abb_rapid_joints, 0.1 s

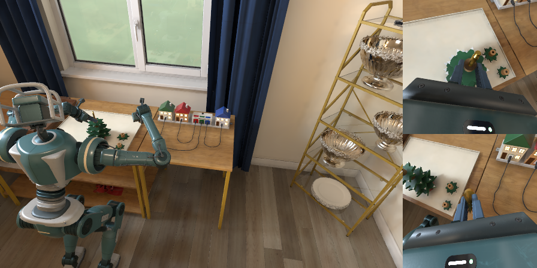R joints 48 77 -23 121 -90 75 -173, 456 -302 229, 57 35 -75, 53 -85 1, 12. L joints 85 37 -78 122 58 -73 54, 476 33 169, 57 -37 -73, -54 -84 0, 27. Torso joints 251. Base. Camera -747 -815 1147, 77 8 -63, 14 -99 4
T_ROB_R: MoveAbsJ [47.8,76.9,-22.7,120.7,-90.1,75.4,-172.7], vmax, fine, tool0;
T_ROB_R: g_MoveTo 11.9;
T_ROB_L: MoveAbsJ [85.1,37.3,-77.6,121.9,57.8,-73.4,53.7], vmax, fine, tool0;
T_ROB_L: g_MoveTo 26.9;
Set_torso [251.5];
Set_base [0.0,0.0,0.0];

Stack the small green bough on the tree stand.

T_ROB_R: MoveAbsJ [47.7,76.9,-22.6,120.7,-90.1,75.3,-172.7], vmax, fine, tool0;
T_ROB_R: g_MoveTo 0.0;
T_ROB_L: MoveAbsJ [84.3,37.4,-78.2,122.0,56.7,-72.9,53.9], vmax, fine, tool0;
T_ROB_L: g_MoveTo 40.9;
